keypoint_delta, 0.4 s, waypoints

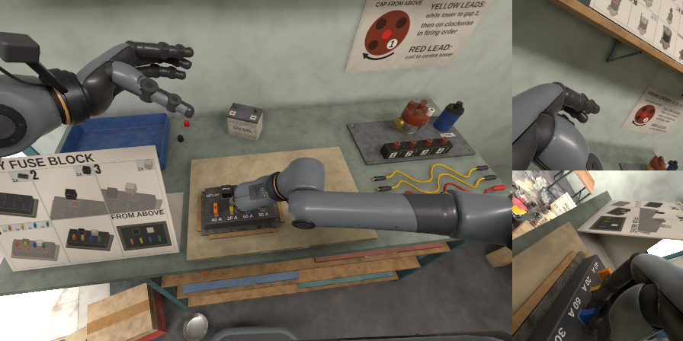R -23 589 324, -12 93 36, -98 -6 -16, 3, tips 16 38 123, 24 58 124, 6 57 124, -14 43 56. L -109 220 334, 90 40 19, 16 9 -98, 96, tips 17 13 122, 29 -106 123, 6 -107 125, -18 -107 121. Base. Head -2 53. Camera 672, 0 80 60, 100 0 0

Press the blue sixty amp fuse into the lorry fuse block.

R500500498504500503496499502t500499500i500501500m500501500r500500500 L500500500
